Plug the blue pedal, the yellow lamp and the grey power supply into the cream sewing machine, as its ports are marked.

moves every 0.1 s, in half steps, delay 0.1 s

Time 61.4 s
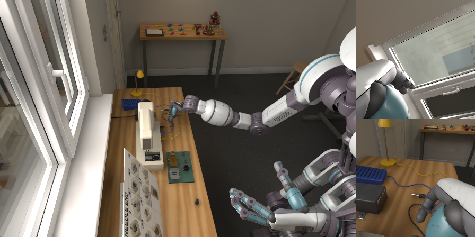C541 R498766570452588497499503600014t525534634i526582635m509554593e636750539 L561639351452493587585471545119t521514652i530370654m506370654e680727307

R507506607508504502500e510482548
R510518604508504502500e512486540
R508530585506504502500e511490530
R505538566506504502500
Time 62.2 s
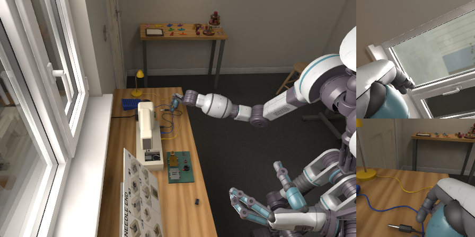C541 R500774602451587505503496600014t525534634i526582635m509554593e639745551 L561639351452494587585471545119t521514652i530370654m506370654e680727307

hold
hold
R489510510501500496500
R478520519500498494500
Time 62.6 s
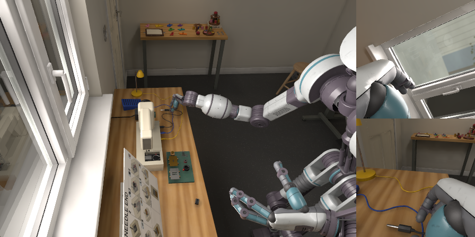C541 R500775602452587506504495600014t525534634i526582635m509554593e639745551 L561639351452494587585471545119t521514652i530370654m506370654e680727307

R468528527501496490500
R470534527501496490500
R478534519
R490532508
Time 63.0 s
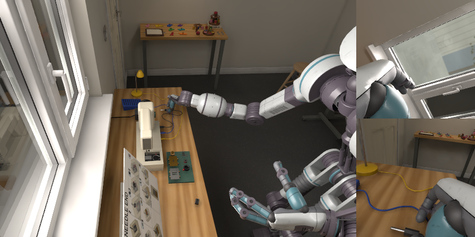C541 R495781608458590505501495600014t525534634i526582635m509554593e631742552 L561639351451494587585471545119t521514652i530370654m506370654e680727307

R498528501500500500500
R498522499
R500516500
hold
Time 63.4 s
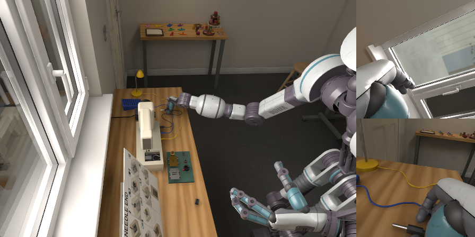C541 R494785608457590505501495600013t525535633i526582635m509554593e629741551 L562638351452493587585471545119t521514652i530370654m506370654e680727307

Rt499499501
R500514500t498499501
hold
R501510502
R503506503t497499502
hold
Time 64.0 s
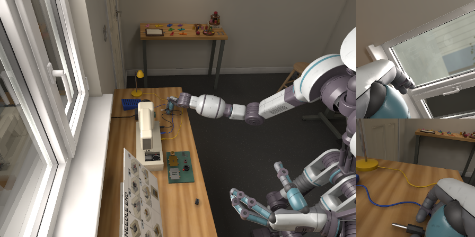C541 R494785609457590505501495600013t525534632i526582635m509554593e629742551 L561639351452493587585471545119t521514652i530370654m506370654e680727307

R501506502t497499502
hold
Rt497499501
Rt498502500i500498500
Rt499505500i500495500
hold
